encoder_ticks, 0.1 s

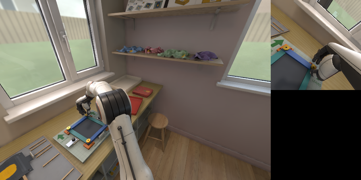R joints 12 29 83 18 47 -64, 764 -51 867, 0 0 -100, 93 37 0, 32, tips 22 39 177, 34 91 178, 9 92 178, -14 58 88, -31 57 81. Torso joints 359. Base. Camera 8 94 1452, 64 -59 -49, -68 -73 0
2180,2372,2990,2252,2588,1319,32,22,39,177,34,91,178,9,92,178,-14,58,88,-31,57,81,359,0,0,2048

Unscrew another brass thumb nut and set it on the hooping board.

2186,2400,2949,2244,2604,1316,29,21,42,176,34,92,178,9,92,178,-14,58,90,-31,56,83,359,0,0,2048
